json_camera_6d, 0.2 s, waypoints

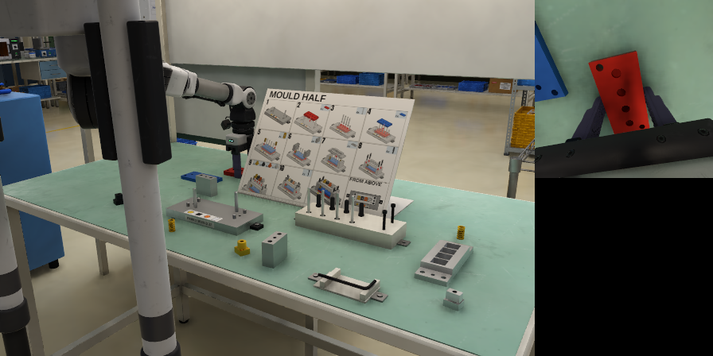R -68 -20 1524, 2 95 30, 58 -26 77, 56. Base. Camera 452, -2 -95 -30
{"arm": {"position": [-0.068, -0.020, 1.524], "rotation": [-0.815, -0.160, 0.556, 0.578, -0.258, 0.774], "gripper": 0.056}, "base": [0.000, 0.000, 0.000]}

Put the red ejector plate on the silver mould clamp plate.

{"arm": {"position": [-0.070, -0.027, 1.521], "rotation": [-0.816, -0.160, 0.556, 0.578, -0.259, 0.774], "gripper": 0.044}, "base": [0.000, 0.000, 0.000]}
